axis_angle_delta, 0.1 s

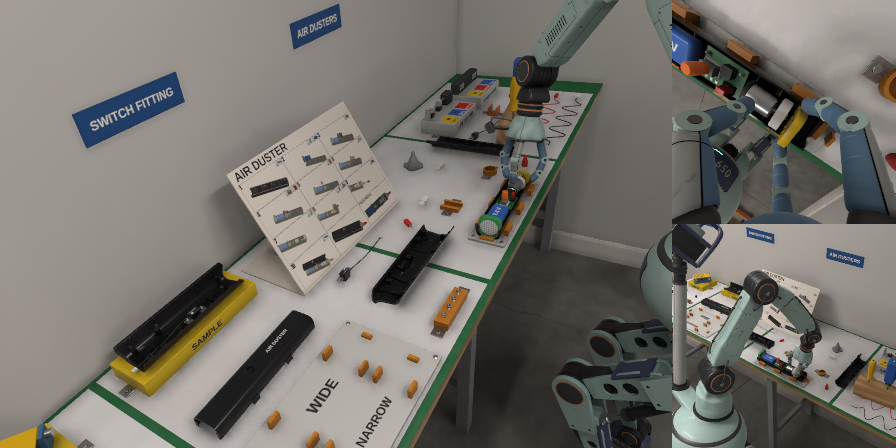R 375 -5 857, -6 28 -96, 23 -93 -29, 58, tips 0 -43 147, 30 13 149, -32 12 149. Base. Camera -168 1039 1498, 65 -52 -55, -68 -73 -12

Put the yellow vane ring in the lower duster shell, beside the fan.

position: 0.0 0.0 0.0; gripper: 6.3; thumb: 0.0 -0.4 0.0; index: 0.4 0.2 0.0; middle: -0.3 0.2 0.0
base: 0.0 0.0 0.0
